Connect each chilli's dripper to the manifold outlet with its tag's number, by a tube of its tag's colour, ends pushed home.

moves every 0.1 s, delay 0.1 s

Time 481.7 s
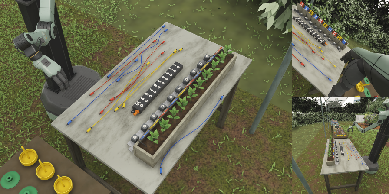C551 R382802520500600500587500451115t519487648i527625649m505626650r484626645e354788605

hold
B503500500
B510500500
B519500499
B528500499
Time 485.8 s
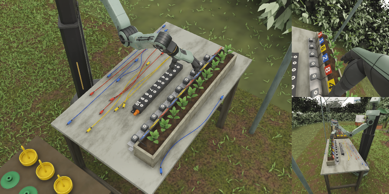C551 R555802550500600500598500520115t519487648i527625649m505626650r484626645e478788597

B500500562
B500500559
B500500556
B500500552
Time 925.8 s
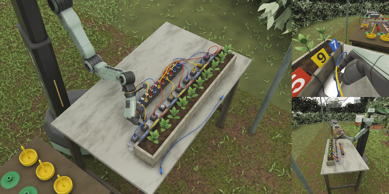C551 R496854488555582483456511411000t519544648i522570650m508554578r486551569e419836586

Rt501507498i501493498
Rt501508498i501491498m500500499
Rt501510497i501490497r500500499
R500502501t501512496i502488496
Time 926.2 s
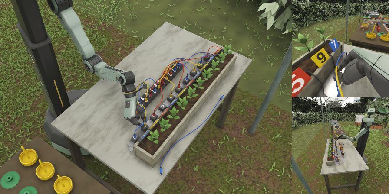C551 R496854488555582483456511411000t519544648i521570650m508554577r486551568e419836586

R500504501t502517494i503483493
R500506501t502519494i503482493m500500499
R500507501
R500508501
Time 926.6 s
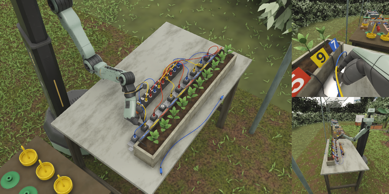C551 R495854488555582483456511411000t519544648i522569650m508554576r486551568e419836586

hold
hold
R501502500
R502499500t501514495i502487495
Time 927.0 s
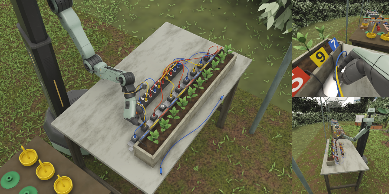C551 R495855488555581483456511411000t519545648i522569650m508554576r486551568e419836586

Rt501505499i501495499
Rt501500500i500501500
Rt501499500
hold
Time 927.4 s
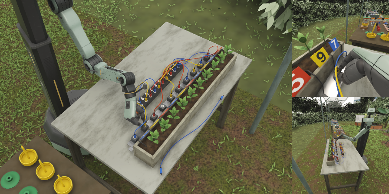C551 R496855488555582483456511411000t519544649i522571650m508554576r486551568e419836586

R500500500t500499500i500500499
Rt500498500i499501500
hold
R500499500499500501500t501498500i500501500
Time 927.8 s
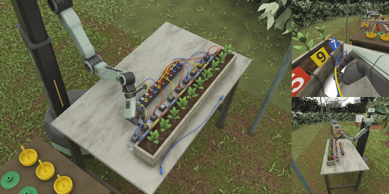C551 R496855488555582483456512411002t519542649i521572650m508554576r486551568e419836586

R501495500498500503500t501498500m500500502r500499503
R503491500497500506500t500498500m500497505r500499506
R503489500496500508500m500499508r500499506
R503489500496500508500i500501500m500500505r500499507
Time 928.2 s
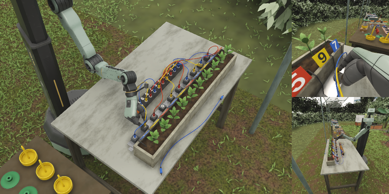C551 R496852488548585480455504411004t519539649i521573650m509551581r487550573e422834586

R502493500497500504500m500500503r500499506
Rm499500503r500498505
Rr500499503
Rt500502500m499501506
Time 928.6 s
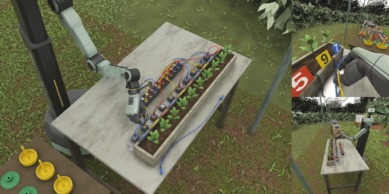C551 R497850488545586478455500411004t519539649i521574650m508552585r487549579e423834586

Rt500505500i500497500
Ri500497501
Rt500504500
Ri500496500
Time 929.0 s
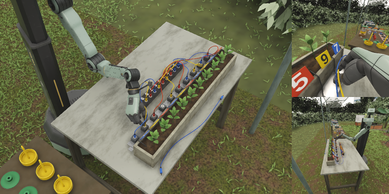C551 R497850488545586478455500411000t519543649i521572650m507553590r487548580e423834586

Rt500503499i500496499
Rt501509497i501491497m501500497r500500497
R500502500t501512496i502489496m501500496r500500496
R499505500t501512496i502489496
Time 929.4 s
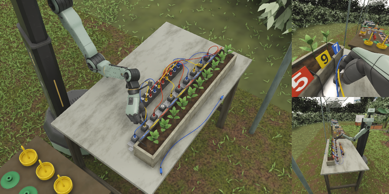C551 R497850488545586478455500411000t520546648i522568650m508553588r487548578e423834586

R499507500t501514496i502487496m500500496r500500497
R499509501t501514495i502487495m500500496r500500497
R500511501t501514495i502486495m500500496r500500497
R500513501t501513496i502487495m500500496r500501497
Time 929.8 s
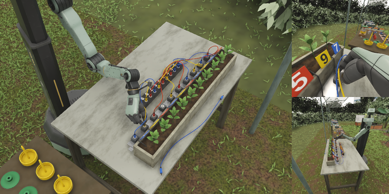C551 R496851488546586477455500411000t520547648i522567650m508553583r487549574e423834586

R500515501t501512496i502488496m500500496r500501497
R500516501
R500515500t500512496m500500497r500501497
R500512500i502489496m500501497r500501497
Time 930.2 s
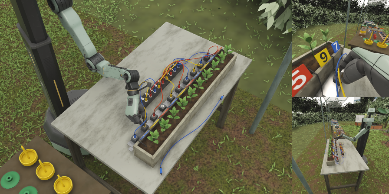C551 R496852488546586477455500411000t521547648i522567650m508553579r487550571e422835587

hold
Rr500501498
R500511500m500500499r500501499
R501506499
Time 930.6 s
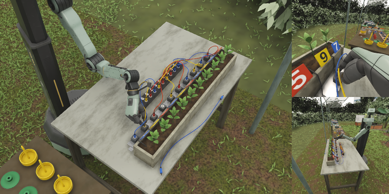C551 R496852488546586477455500411000t521547648i523567649m508554576r487551567e422835587

R502501499
R502499499
R501499499i501488496
Rt501508497i501492497m500500502r500499503
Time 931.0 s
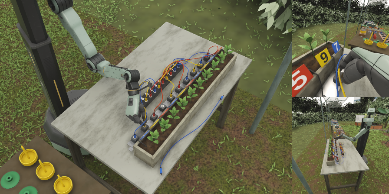C551 R496852488545586478455500411000t520547648i522567649m508554576r487551567e423834586

Rt500499500i500500499m500499505r500499506
Rt500493501i499506501m500497510r500497511
Rt500492501i499506501m499499511r500498510
Rt500493501i499506501r500499506
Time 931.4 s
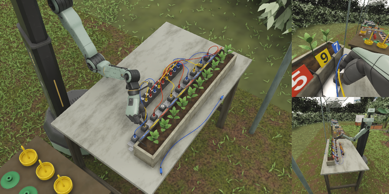C551 R497852488545586478455500411003t519540649i521573650m508552587r487548579e423834586

Rt500497500i500502500
Rm500500502
R499498502
R492493506
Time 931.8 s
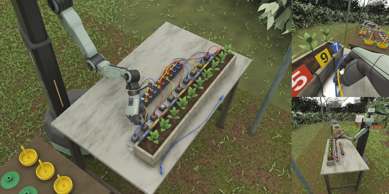C551 R496851489545586478455500411005t520539649i521574650m508552589r487549579e423834586

R486488512
R482481519
R482475526
R483471530
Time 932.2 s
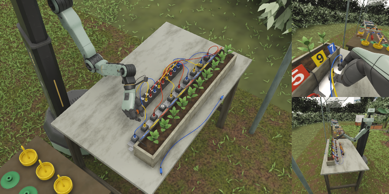C551 R488842498545586477455500411005t520539649i521574650m508552589r487549579e419838590

R485469531
R488466527
R491465523
R494467518
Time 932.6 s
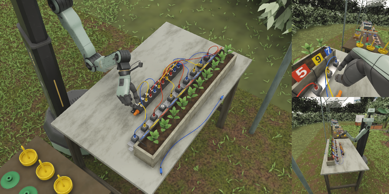C551 R483829508546586477455500411005t520539649i521574650m508552589r487549579e420839593

R496472513
R498483506
hold
R500500500
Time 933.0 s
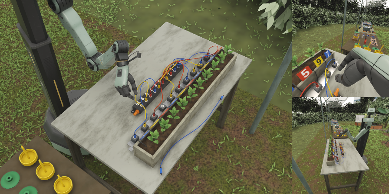C551 R482821512545586478455500411005t520539649i521574650m508552589r487549579e423837592

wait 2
Rt500495502i499507502
Rt499479503i498524503
Rt500462501i498540500
Rt500456497i499542496
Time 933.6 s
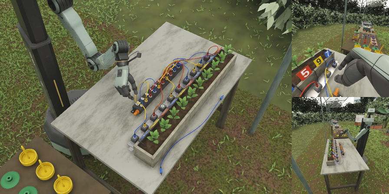C551 R482821512545586478455500411025t519527651i520589653m508552590r487549579e423837592

Rt500467496i500529495
Rt500483497
hold
hold
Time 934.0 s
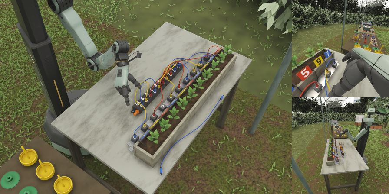C551 R482821512545586478455500411082t519488648i519625648m508552590r487549579e423837592

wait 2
R506497512501492503500t500501500i500493502
R513495525501483506500t500504501i500490502
R518494534500476507500t500507501i500487501
R521494539498471507500t500510501i500488500
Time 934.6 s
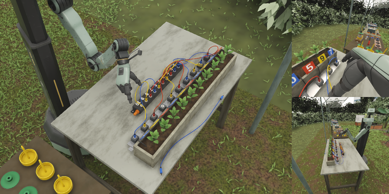C551 R486820519543589486471499404076t519490648i519617650m508552590r487549579e424837593

R522493542496470507500t500511500i500490500
R523493543495470507500t500511500i500490499
R523493543494469506500t500510500i500489493
R523493543494469506500t500509499i501489487
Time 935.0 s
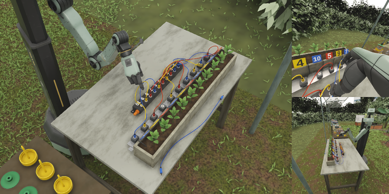C551 R497817541535594499523490403052t519505649i520600648m508552590r487549579e425838598

R523493544494470506500t500510493i502490483
R524493544494470507500t501511487i502491487
R524493544493470507500t502510483i502491493
R523493544493470505500t502509486i501491498
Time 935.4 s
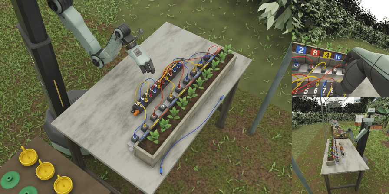C551 R506814558525597502560486421034t520517640i522588631m508552590r487549579e431836601

R522493545492470503500t502509492i501495500
R522493545491470501500t501510497i501495500
R523493546491470500500t500509499i500496500
R523493546492470501500i500496500
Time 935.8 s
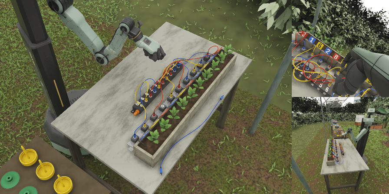C551 R516811578520598498589481459019t522529629i523581631m508552590r487549579e435834606

R523493545493470503500t500501500
R523494544494469504500t500501500
R522494545494469502500t500502500
R521493545495469499500t500500499i500498499
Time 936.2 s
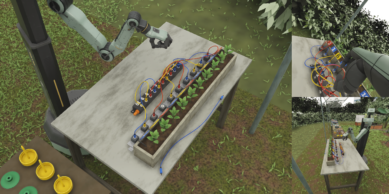C551 R526809597517598495598484506013t522533629i523578631m508552589r487549579e444829609

R521493545496469498500t501503498i501496498m500500498r500500498
R522493545496469498500t500500499i500499500m500501500r500500501
R523493545496468499500t500503500i500498500m500500499r500500499
R522494544497468501500t500500501i500502501m500500501r500500501
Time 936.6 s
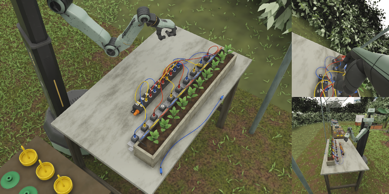C551 R535806618520598496584485552010t523535628i524576630m508552589r487548579e452821613

R521495542498470501500m500500501
R520497539499472499500r500500501
R517501534500477501500
R514505527500482503500
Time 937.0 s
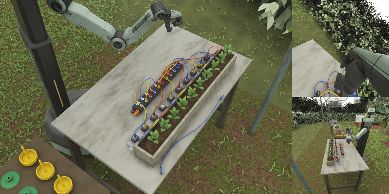C551 R544804636520598501553488584011t522535628i524577630m508552589r487549579e462810617

R509509516499489504500
R504511506499496503500
R501508501500499502500
hold
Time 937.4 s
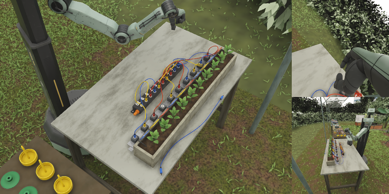C551 R547809642514599502541492591011t522535628i524577630m508552589r487549580e464806619

hold
hold
B500500497
B500500491
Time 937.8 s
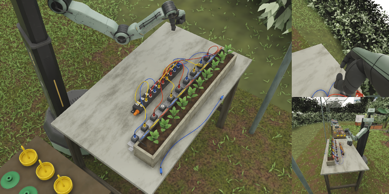C551 R547808641514599502542492591011t522535628i524577630m508552589r487549580e464806619

B501500484
B502500477
R500500499 B502500471
B501500466
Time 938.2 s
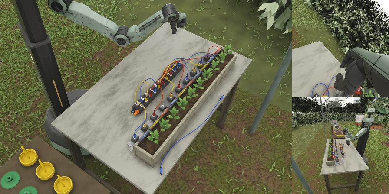C551 R549808629514599501548492588011t522535628i524577630m508552589r487549580e464806613

B502500461
B502500455
R500500499 B502500450
B503500447
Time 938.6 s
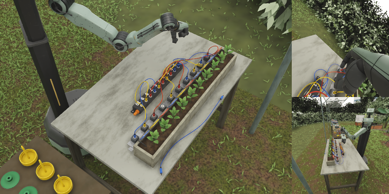C551 R549809600514599499561492579011t522535628i524577630m508552589r487549580e463806599

B504500443
B503500440
B503500437
B503500435
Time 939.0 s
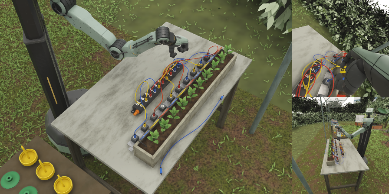C551 R544809570514599497573492568011t522535628i524577630m508552589r487549580e459806581

B503500433
R500500500 B504500433
B504500433
B503500433
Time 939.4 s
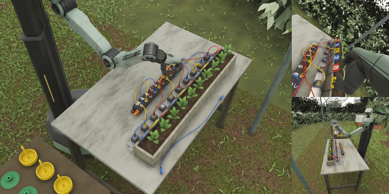C551 R531809533513599494585492552011t522535628i524577630m508552589r487549580e450806562

B503500434
B504500436
B504500438
B503500440
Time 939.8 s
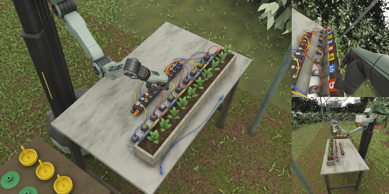C551 R511808502511599492594492534011t522535628i524577630m508552589r487549580e438806546

B503500444
B503500448
B502500453
B502500457
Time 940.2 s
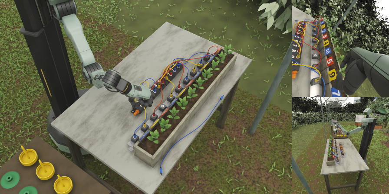C551 R489809477510599490598492516011t522535628i524577630m508552589r487549580e425806535

B502500463
B502500468
R501500501 B501500474
B501500480
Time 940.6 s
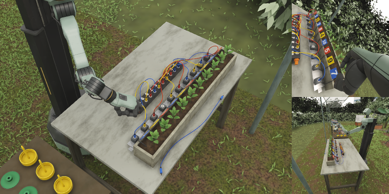C551 R476809467509599489599492508011t522535628i524577630m508552589r487549580e417806529

B501500487
R502500501 B501500493
B503500498
B510500497
